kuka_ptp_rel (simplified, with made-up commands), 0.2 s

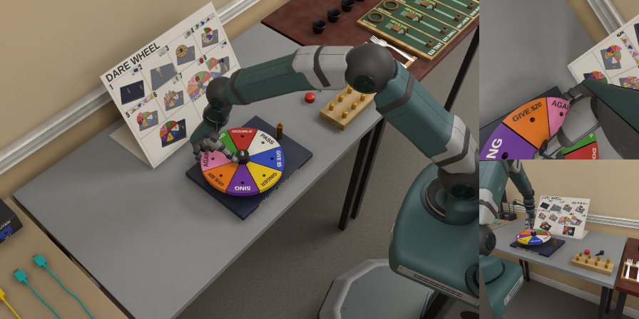R joints -8 42 83 43 4, 637 101 92, -42 -2 -91, 91 8 -42, 72, tips 15 -12 123, 17 106 124, 7 43 74. Torso joints 566. Base. Camera 158 861 1224, 29 -55 -78, -88 -47 -1

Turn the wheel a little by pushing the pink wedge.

PTP_REL {A1 -0.29, A2 -0.21, A3 0.28, A4 -0.11, A5 -0.26}
GRIP(69.3)
